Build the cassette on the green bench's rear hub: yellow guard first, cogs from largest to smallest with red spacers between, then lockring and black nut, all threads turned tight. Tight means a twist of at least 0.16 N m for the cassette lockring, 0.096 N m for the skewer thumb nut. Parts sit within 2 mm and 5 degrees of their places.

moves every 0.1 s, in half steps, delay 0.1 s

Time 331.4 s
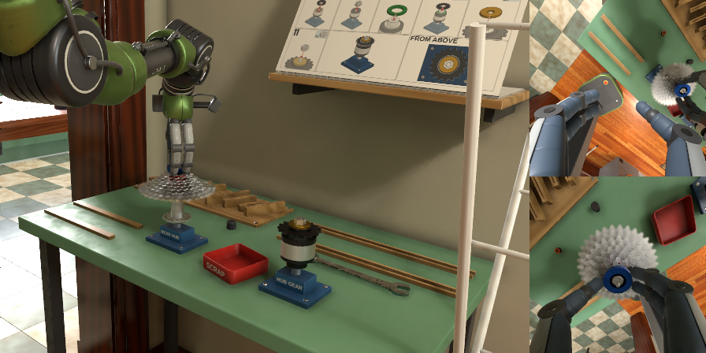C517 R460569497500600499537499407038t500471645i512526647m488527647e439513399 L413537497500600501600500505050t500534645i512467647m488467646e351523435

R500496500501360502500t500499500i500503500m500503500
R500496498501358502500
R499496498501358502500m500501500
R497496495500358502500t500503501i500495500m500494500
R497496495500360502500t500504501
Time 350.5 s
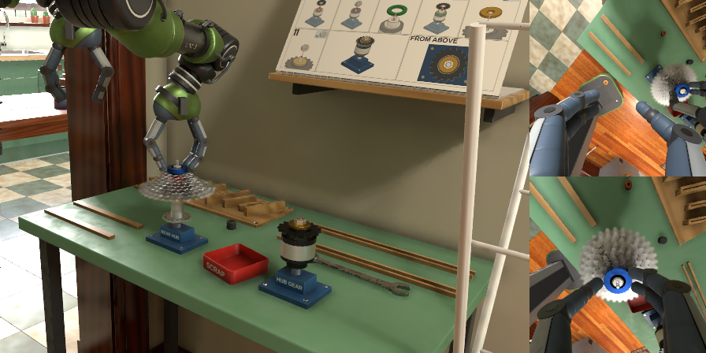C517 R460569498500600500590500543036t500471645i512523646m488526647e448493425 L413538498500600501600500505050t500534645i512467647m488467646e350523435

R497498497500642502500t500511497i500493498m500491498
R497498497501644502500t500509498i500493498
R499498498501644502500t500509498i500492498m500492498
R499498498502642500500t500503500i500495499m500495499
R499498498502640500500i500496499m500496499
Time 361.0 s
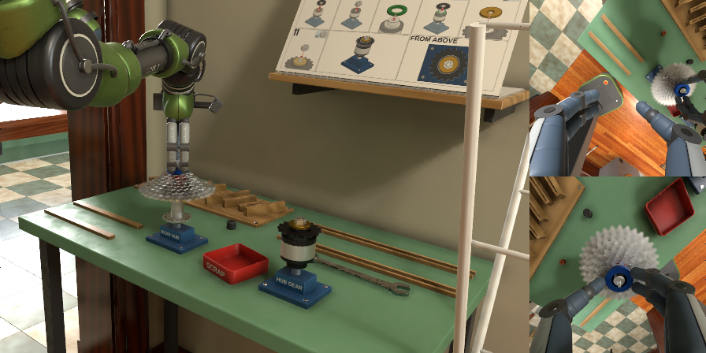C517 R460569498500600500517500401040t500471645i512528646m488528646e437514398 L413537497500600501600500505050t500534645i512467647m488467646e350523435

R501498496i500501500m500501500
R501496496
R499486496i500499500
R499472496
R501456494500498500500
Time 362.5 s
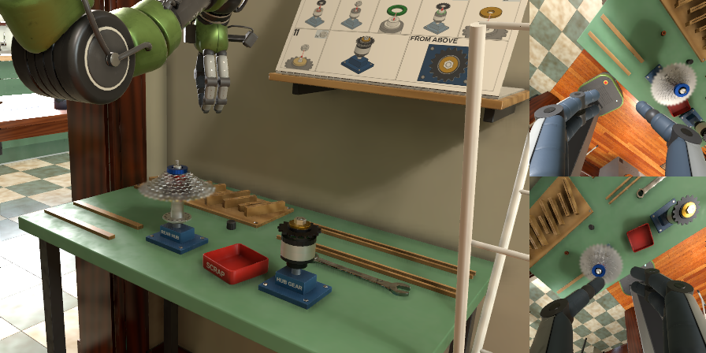C517 R477534486498600500542501409036t500473646i512526647m488526647e447512399 L413537497500600501600500505050t500534645i512467647m488467646e351523435

R543432467500472498500
R529452474499480498500
R519468482499486498500
R509482490
hold
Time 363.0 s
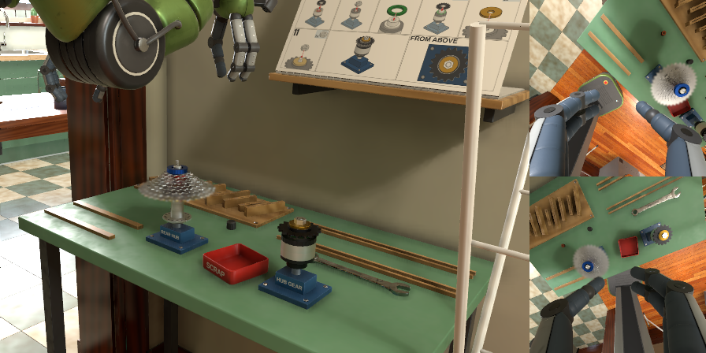C517 R486521480500600500559500419036t500473646i512526647m488526647e455508403 L413537497500600501600500505050t500534645i512467647m488467646e351523435

hold
R499500498
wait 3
L499500498
R499504498 L499504498
R499514498e502514500 L499514498e501516502
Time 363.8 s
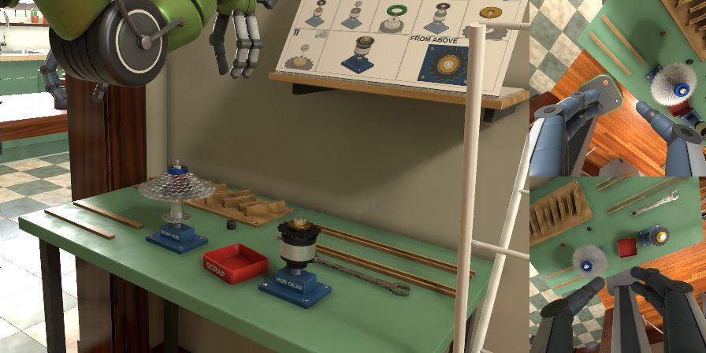C517 R486520479500600500560500420036t500473646i512526647m488526647e455507403 L413538497500600501600500505050t500534645i512467647m488467646e351523435

R499528498e502528500 L499528498e503530503
R499540498e502544500 L499542498e503546505
R499550498e500550500 L500552498e501552502
R499562498e499556498 L500562498e499554498
R499562498e499556498 L499562498e499554498
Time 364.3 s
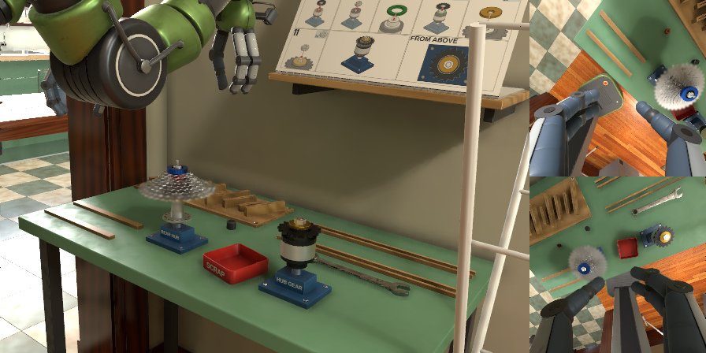C517 R486527479500600500560500420036t500473646i512526647m488526647e455514403 L413544497500600501600500505050t500534645i512467647m488467646e350529435

R499560498e499556498 L499560498e499554498
R499554498e500554500 L499554498e502554500
R499554498e500552500 L499554498e501554502
R500550498e502552500 L499550498e503554503
R500550498e502552500 L499550498e503554503
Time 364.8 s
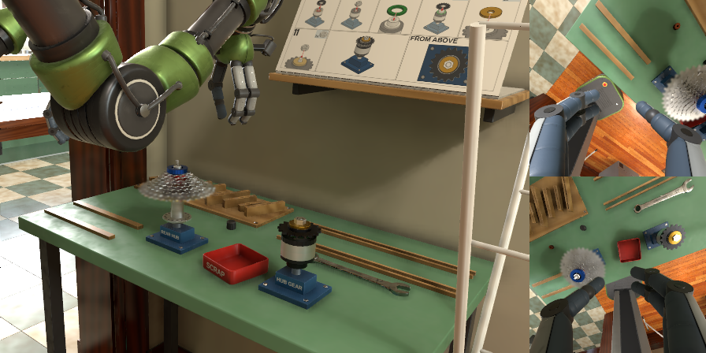C517 R486541479500600500560500420036t500473646i512526647m488526647e455526402 L413559497500600501600500505050t500534645i512467647m488467646e350540434

R500550498e502552500 L499550498e503554503
R499552498e502552500 L499552498e501554502
R499552498e500552500 L499552498e501554502
R499550498e502552500 L499550498e501554502
R499552498e500552500 L499552498e501554502
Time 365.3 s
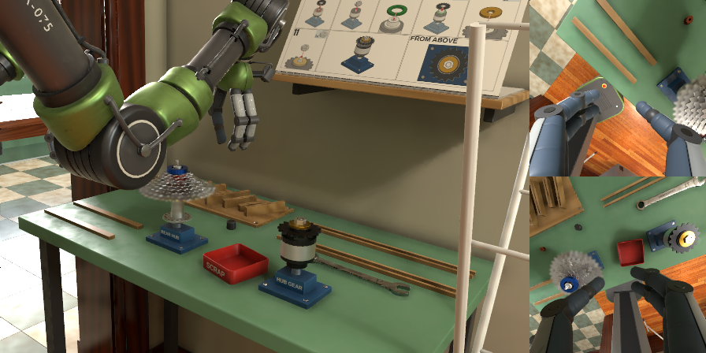C517 R486553479500600500560500420036t500473646i512526647m488526647e455537402 L413570497500600501600500505050t500534645i512467647m488467646e350552434

R499550498e500552500 L499552498e501554502
R499552498e500552500 L499552498e501554502
R499552498e500552500 L499552498e501554502
R499550498e502552500 L499550498e503554503
R499544498e503550503 L499544498e505554505
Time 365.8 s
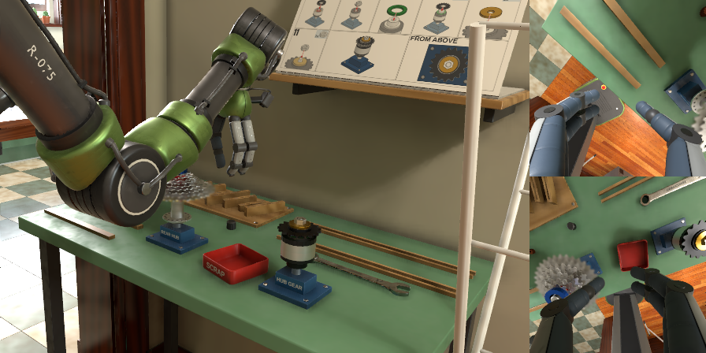C517 R486563479500600500560500420036t500473646i512526647m488526647e455549402 L413581497500600501600500505050t500534645i512467647m488467646e350564434

R499534498e505544505 L500534498e506550510
R499520498e503528503 L500520498e506534508
hold
hold
hold
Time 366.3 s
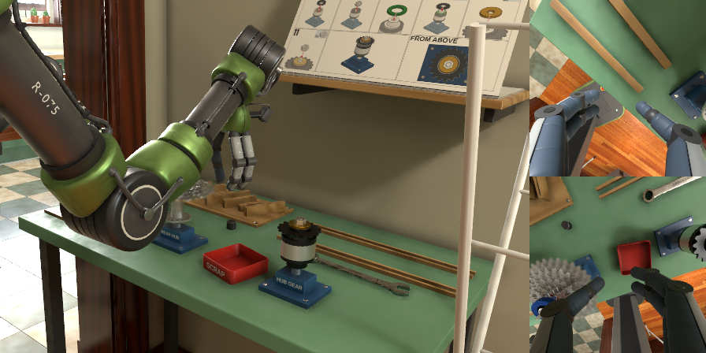C517 R486570479500600500560500420036t500473646i512526647m488526647e455557403 L413587497500600501600500505050t500534645i512467647m488467646e351573435

R504510501
R509524504
R518548510
R525572516
R530590522502500500500
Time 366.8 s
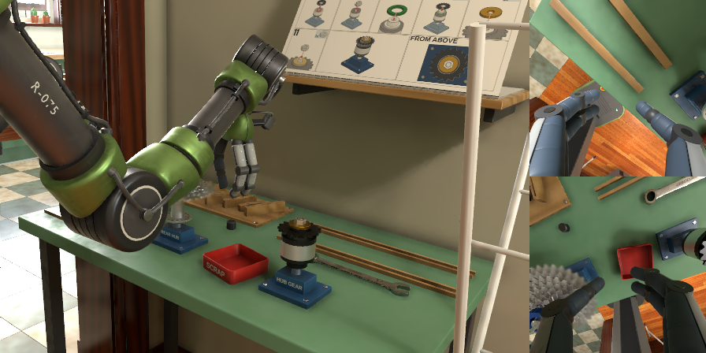C517 R488575481500600500560500420036t500473646i512526647m488526647e455557403 L413587497500600501600500505050t500534645i512467647m488467646e351572435

R530594528
R521580542
R509560556
R494536568500500498500
R486520575
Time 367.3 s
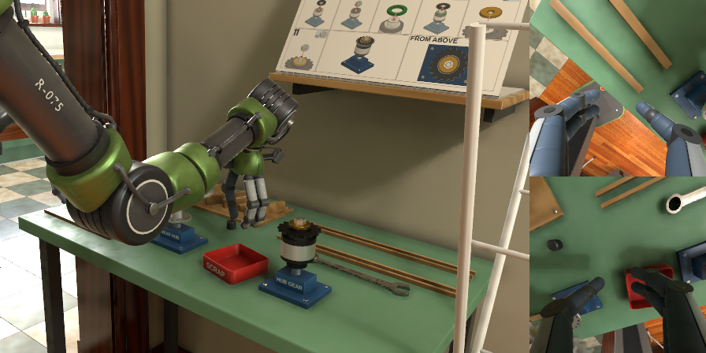C517 R493592490499600500560500420036t500473646i512526647m488526647e456556404 L413587497500600501600500505050t500534645i512467647m488467646e351572435

R481512578
R479510577
R479510579
R479508577
R483508572
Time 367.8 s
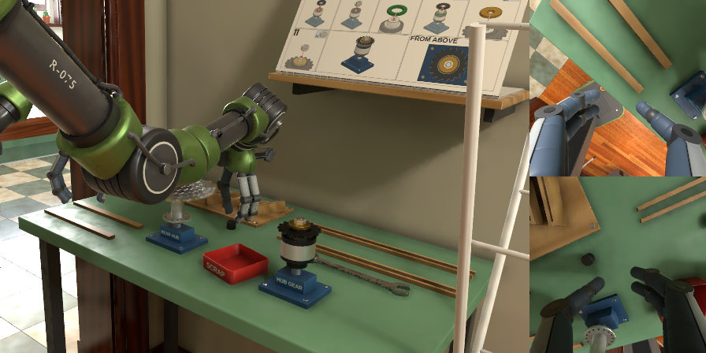C517 R489596507500600499560500420036t500473646i512526647m488526647e458547416 L413587497500600501600500505050t500534645i512467647m488467646e350572435

R483506564
R487504546
R491502531
R494500515
hold
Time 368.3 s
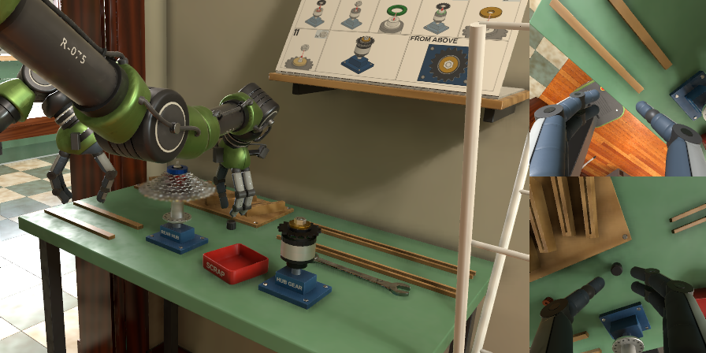C517 R486597519500600500560500420036t500473646i512526647m488526647e459536427 L413587497500600501600500505050t500534645i512467647m488467646e350572435

hold
hold
R500510498500506500500
R502524499500512500500
R502534499500514500500
R502536499502512500500
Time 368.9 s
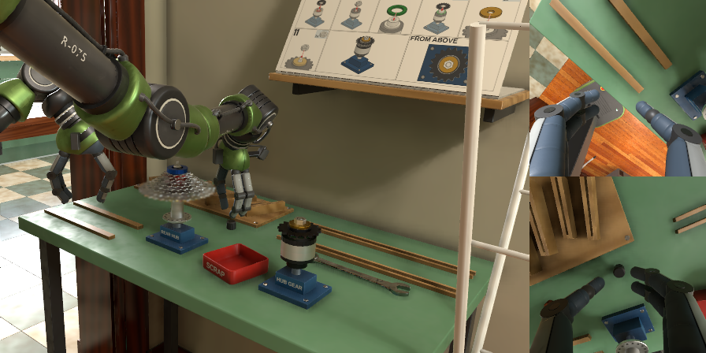C517 R486599520500600500557500418036t500473646i512526647m488526647e459535427 L413587497500600501600500505050t500534645i512467647m488467646e350572435

R500532498
R499526496
R499516496500502500500
hold
hold
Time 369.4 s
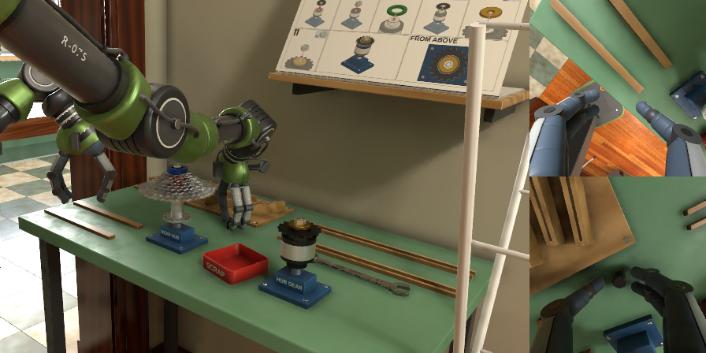C517 R486606520500600500553500415036t500473646i512526647m488526647e459534428 L413587497500600501600500505050t500534645i512467647m488467646e350572435

Rt500505500i500495500m500495500
hold
Rt500506500i500494500m500495500
Rt500506500i500494500m500495500
Rt500505500i500494500m500495500
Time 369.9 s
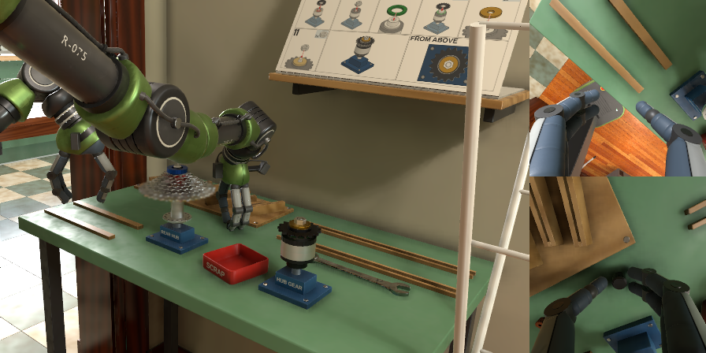C517 R486606520500600500552500415027t500478646i512521647m488521647e459534428 L413587497500600501600500505050t500534645i512467647m488467646e350572435

Rt500506500i500494500m500495500
Rt500506500i500494500m500495500
Rt500506500i500494500m500495500
Rt500501499i500499499m500499499
Rt500506497i500496498m500495498
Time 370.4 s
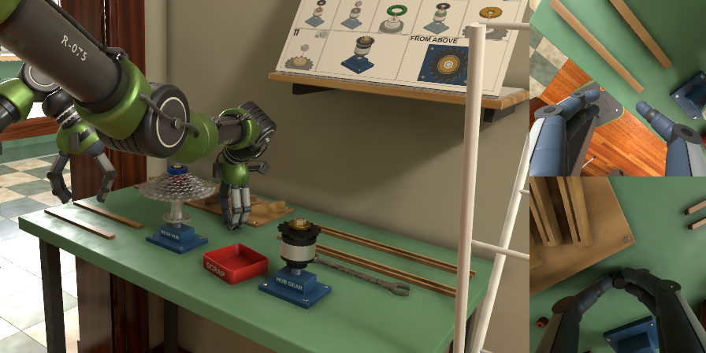C517 R486606520500600500552500415013t500485646i512514647m488516647e459534428 L413587497500600501600500505050t500534645i512467647m488467646e350572435

Rt500511495i500492496m500492496
Rt500514494i500490496m500489496
Ri500490496
Rt500512495
R499496498
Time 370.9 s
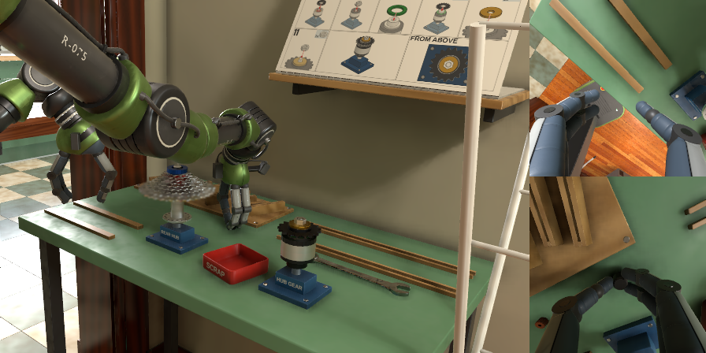C517 R486606520500600500552500415011t500487645i512513646m488515646e459534428 L413588497500600501600500505050t500534645i512467647m488467646e350572435

R499486498
R499472498
R501458496
R501450494
R505450481
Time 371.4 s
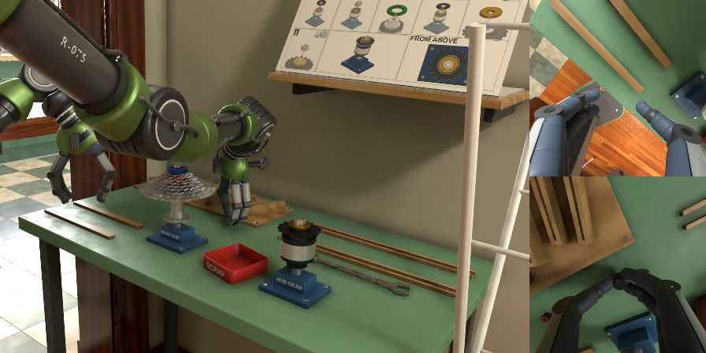C517 R486603520500600500552500415011t500487645i512513646m488515646e458535427 L413588497500600501600500505050t500534645i512467647m488467646e350572435

R507458461
R515472428
R522480400
R527486381
R527488379
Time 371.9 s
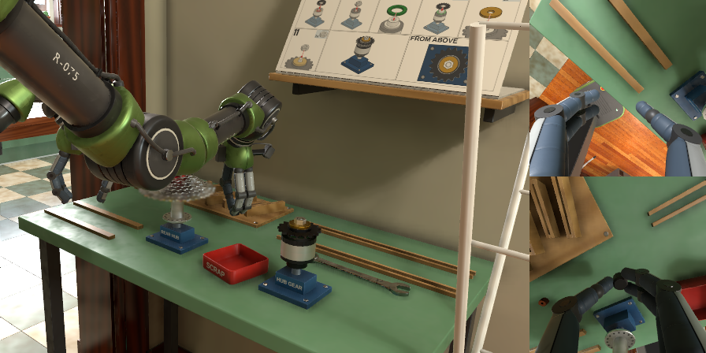C517 R489595510500600500552500415011t500487645i512513646m488515646e457545418 L413588497500600501600500505050t500534645i512467647m488467646e350572435

R524490391
R520492410
R513494435
R508496457
hold
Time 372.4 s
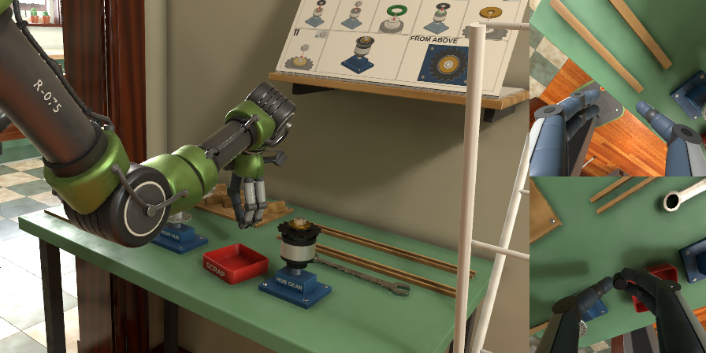C517 R494593488500600501552501415011t500487645i512513646m488515646e456557403 L413587497500600501600500505050t500534645i512467647m488467646e350572435

R503498488
R501498496
hold
hold
hold
hold
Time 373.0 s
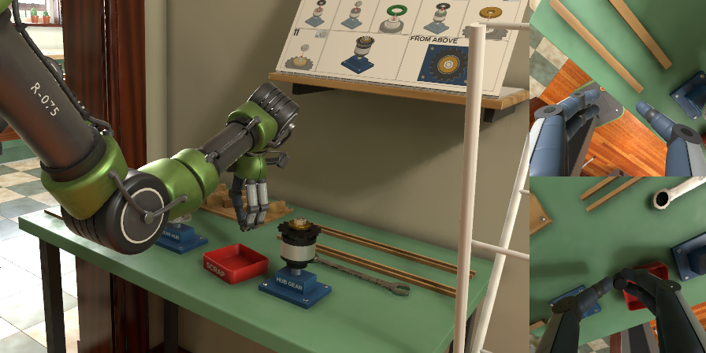C517 R495592486500600500552500415011t500487645i512513646m488515646e456558402 L413587497500600501600500505050t500534645i512467647m488467646e351572435

hold
R499494498e502494500 L499494498e501494502
R499484498e502484500 L499484498e501484502
R499470498e502470500 L499470498e501470502
R499456498e502458500 L499456498e503458503
R499444498e501450502 L499444498e505452505
R499438498e503446503 L499438498e506450508
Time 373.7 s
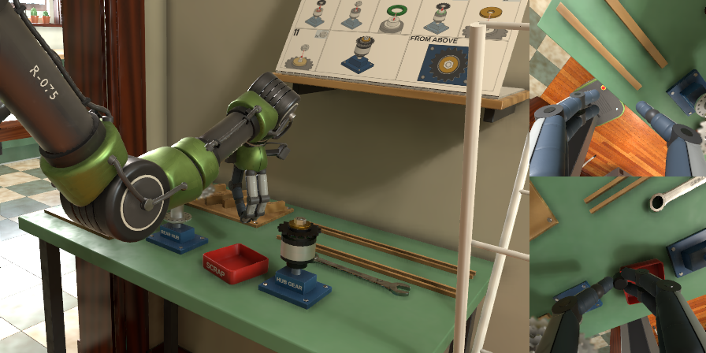C517 R494587486500600500552500415011t500487645i512513646m488515646e456554402 L413582497500600501600500505050t500534645i512467647m488467646e351568435

R500438498t500511496m500489496e503446503 L498438500e506450508
R500442498e501446502 L498442500e505450505
R500444498e501446502 L500446498e503450505
R499448498e502448500 L500450498e501450502
R499448498e502448500 L499450498e501450502
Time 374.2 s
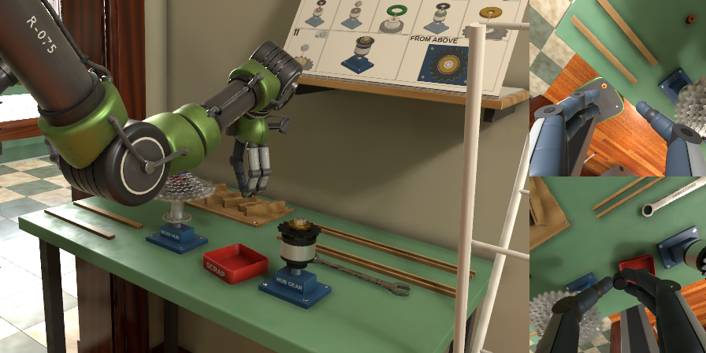C517 R495576486500600500552500415011t500486645i512513646m488515646e456542402 L413570497500600501600500505050t500534645i512467647m488467646e351558436

R499450498e500450500 L499450498e502450500
R499452498e500450500 L499452498e500450500
R499450498e500448500 L499450498e501450502
R499448498e502448500 L499448498e501450502
R499450498e502448500 L499448498e501450502
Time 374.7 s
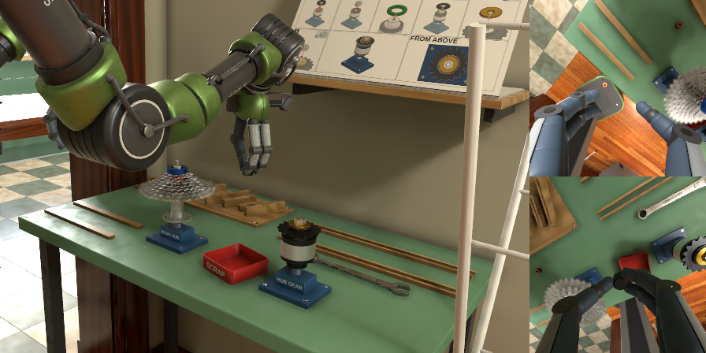C517 R495564486500600500552500415011t500486645i512513646m488515646e456531402 L413559497500600501600500505050t500534645i512467647m488467646e351547436

R499450498e502448500 L499450498e501450502
R499450498e502448500 L499452498e501450502
R499448498e502448500 L499450498e501450502
R499448498e502448500 L499450498e501450502
R499450498e502448500 L499448498e501450502
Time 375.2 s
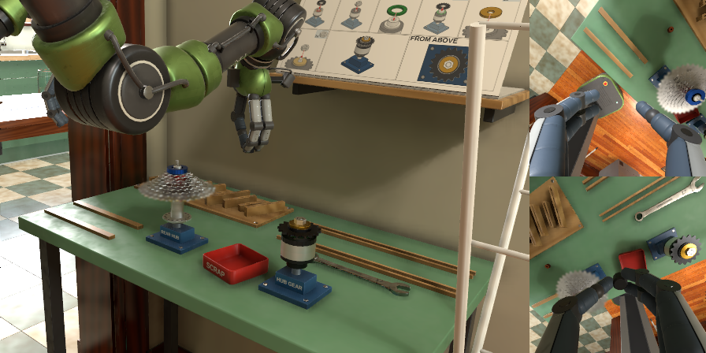C517 R494554486500600500552500415011t500486645i512513646m488515646e456521402 L413549497500600501600500505050t500534645i512467647m488467646e351536436

R499450498e502448500 L499448498e501450502
R499454498e502448500 L499452498e500450500
R499460498e500450500 L500462498e497448497
R499474498e500464500 L500476498e499462498
L499488498
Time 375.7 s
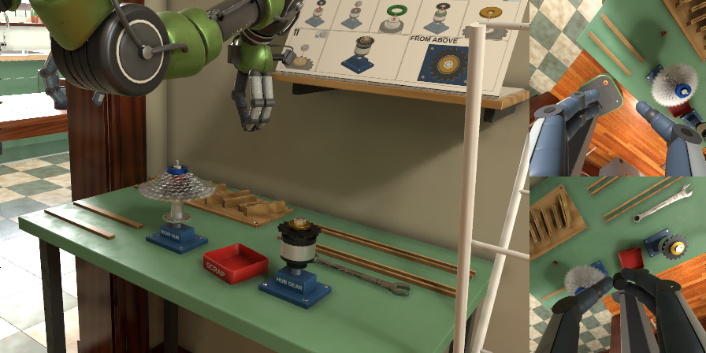C517 R494543486500600500552500415011t500486645i512513646m488515646e456510402 L413538498500600501600500505050t500534645i512467647m488467646e351525435

hold
hold
R491500502500492498500
R478506505500484498500
R458518513501470496500
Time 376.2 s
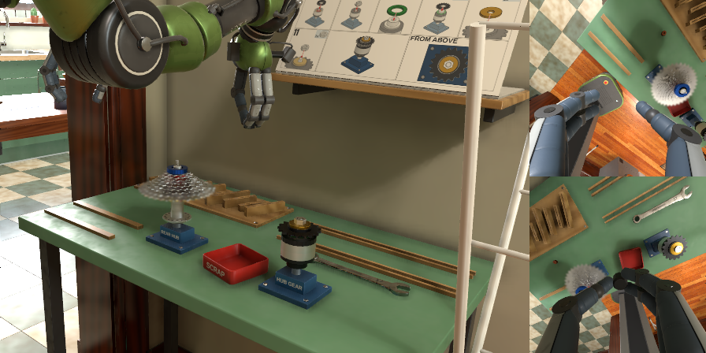C517 R494543486500600500554500416011t500486645i512513646m488515646e456508402 L413538498500600501600500505050t500534645i512467647m488467646e350522435

R438528518499458494500
R425534523499446494500
R418538526499440496500 L499498498
R415540527500438498500
R413540528500438500500
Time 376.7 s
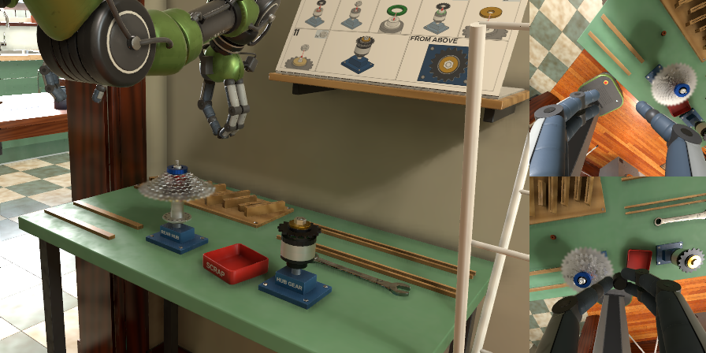C517 R480550491504600500580497440011t500486645i512513646m488515646e451508404 L413537497500600501600500505050t500534645i512467647m488467646e350522435

R413540527500438502500
R418540526499440504500
R429536522499448506500
R442530517498460508500
R463526510499476506500
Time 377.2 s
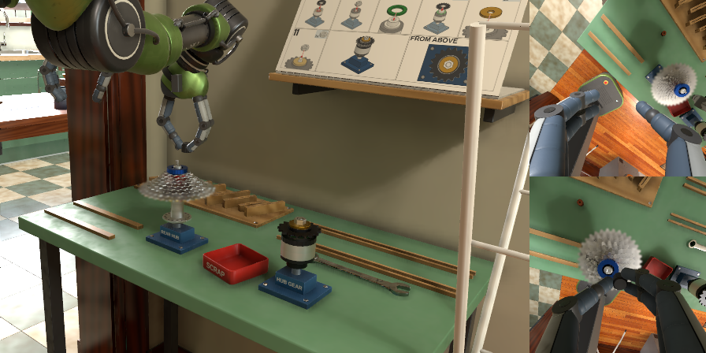C517 R463559496502600501598499479011t500486645i512513646m488515646e447505411 L413537498500600501600500505050t500534645i512467647m488467646e350522435

R483520502499488504500
R495512497
hold
hold
hold
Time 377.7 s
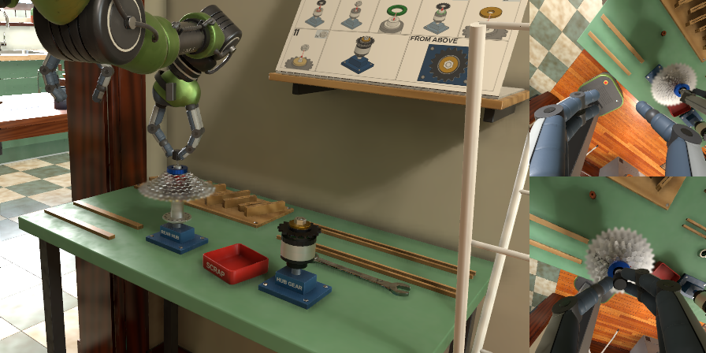C517 R459562497499600500599501487011t500486645i512513646m488515646e446503414 L413537498500600501600500505050t500534645i512467647m488467646e350522435

hold
R499502498500500498500
R499506498t500510496m500488495
R499510498
R499510498
R500508498
R500504498
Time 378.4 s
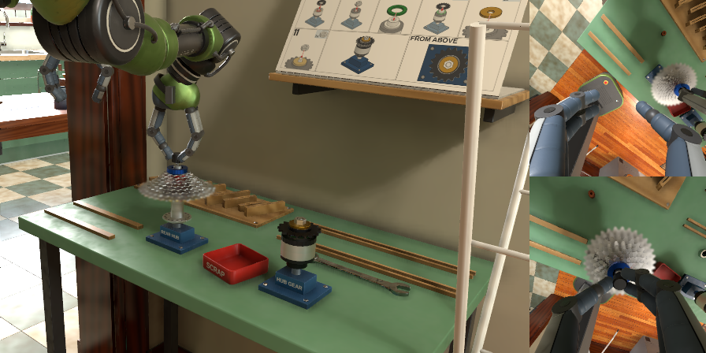C517 R459564497500600500599500487011t500486645i512513646m488515646e446503414 L413537498500600501600500505050t500534645i512467647m488467646e350522435

R499502496
R499500496
hold
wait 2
R500500498500542500500
R500500498500582500500
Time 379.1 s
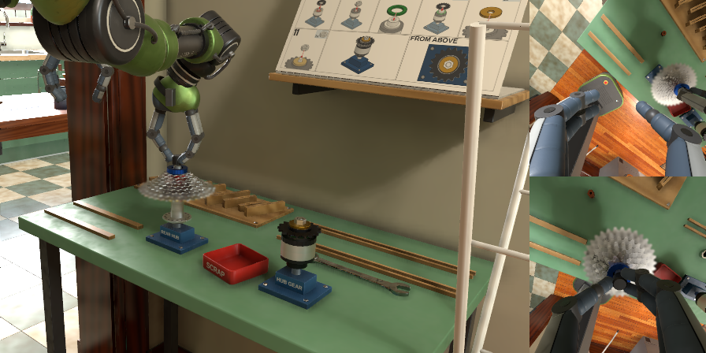C517 R459565498500600500599500487011t500486645i512513646m488515646e446503414 L413537498500600501600500505050t500534645i512467647m488467646e350522435

R500498498500614500500
R500498498500622500500
R500498498502624500500
R500500498502626500500
R499500498502626499500
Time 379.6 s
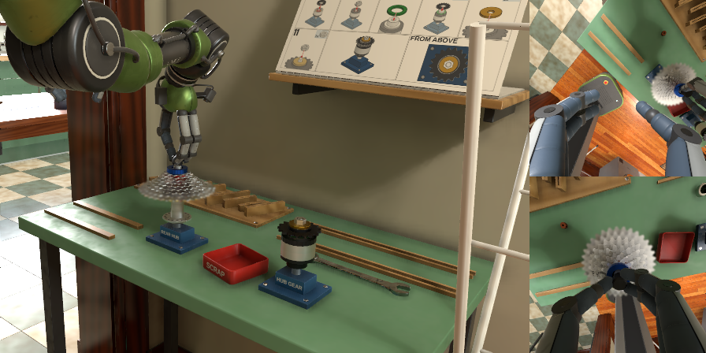C517 R460565498500600499565499424010t500486645i512512646m488514646e442511404 L413537498500600501600500505050t500534645i512467647m488467646e350522435

R499498498502620499500t500509497i500494498m500492497
R499498498504586499500t500503499i500498499m500497499
R499498498504540499500t500499500i500501500m500501500
R497500497500472500500t500498500i500502500m500502500
R497500497498416500500t500497500i500503500m500503500
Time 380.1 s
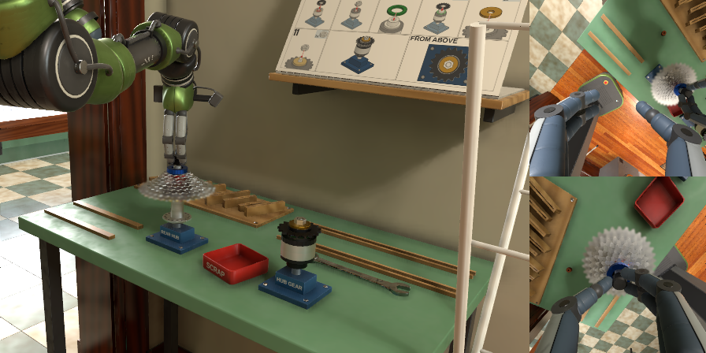C517 R460565498500600500497500400013t500485645i512513646m488515646e436515397 L413537497500600501600500505050t500534645i512467647m488467646e351522435

R496500499500378500500t500497500i500503500m500503500
R498498500502364500500m500501500
R498496500502358500500
R499494498502358500500i500501500
R499496498501358502500t500499500i500502500m500501500
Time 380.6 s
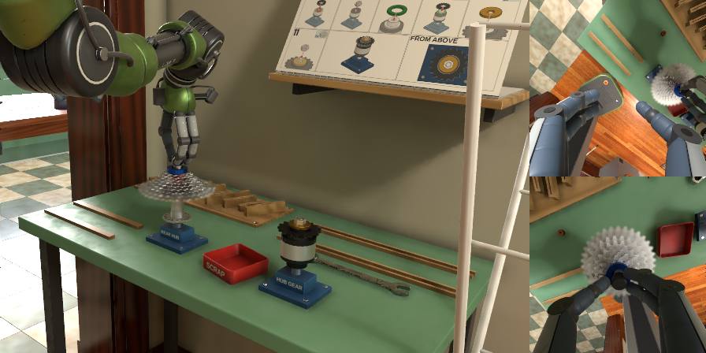C517 R460565498501600499570499429019t500481645i512516646m488518646e442510404 L413537498500600501600500505050t500534645i512467647m488467646e351522435

R499496498500358502500t500504500i500497501m500497501
R499496496500358502500t500505500
R497496495500368502500t500505500i500495500m500496500
R497496495498410501500t500499500i500494500m500495500
R497496495498464501500t500499500i500494500m500494500
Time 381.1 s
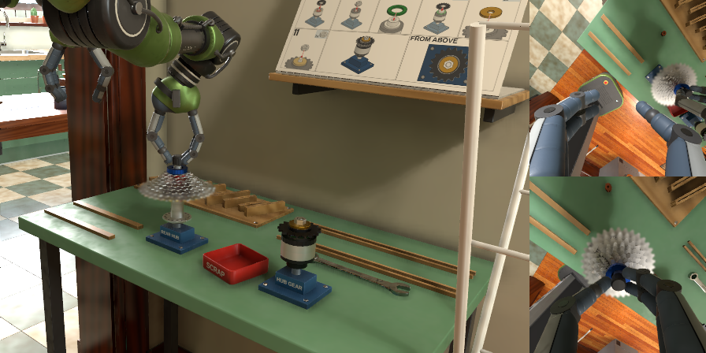C517 R460565498501600501599499516015t500483646i512515647m488516647e447497421 L413537498500600501600500505050t500534645i512467647m488467646e350522435

R499498498500532500500t500501500i500499500m500499500
R499498498500584500500t500507498i500496498m500496498
R499498498502620500500t500512496i500493496m500493496
R499498498502636500500t500514494i500491495m500489495
R499498498502640500500i500491496
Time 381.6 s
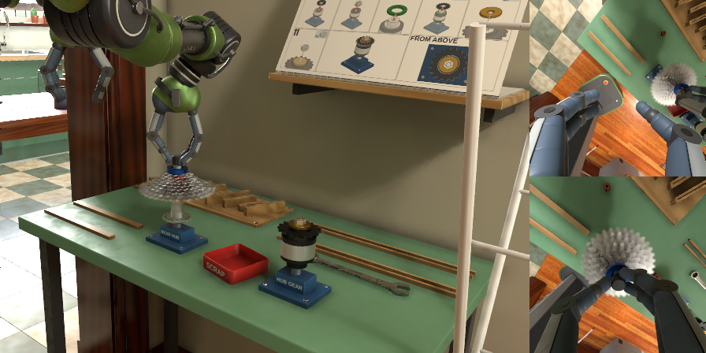C517 R460565498501600500600499505011t500484646i512511647m488514647e447500418 L413537498500600501600500505050t500534645i512467647m488467646e350522435

R500498498502642500500m500488496
R500496498502642500500
R500496498504642501500
R499496498504640499500
R499496498504628499500t500509497i500493498m500491497
